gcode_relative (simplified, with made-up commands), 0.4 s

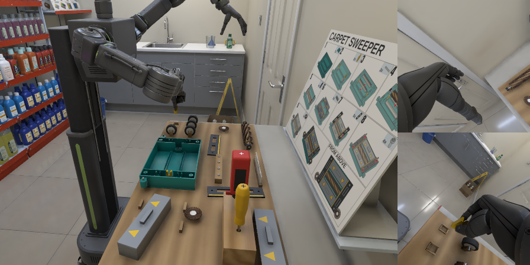R 320 68 100, 1 0 -100, 0 100 0, 0, tips 13 29 105, 14 47 106, 5 37 56, -8 33 50, -18 33 46. L 572 148 438, 0 0 -100, -100 0 0, 81, tips 13 10 103, 18 -89 104, 3 -90 105, -11 -90 102, -24 -88 86. Base. Camera 537 -1093 548, -8 89 -44, 100 10 1

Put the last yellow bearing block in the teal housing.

T1 G91 G1 X18.0 Y-80.6 Z25.0 A-0.1 B0.0 C0.2 S0.0
T1 M100 (little) 0.0 0.0 -1.0
T2 G91 G1 X0.1 Y-0.3 Z0.0
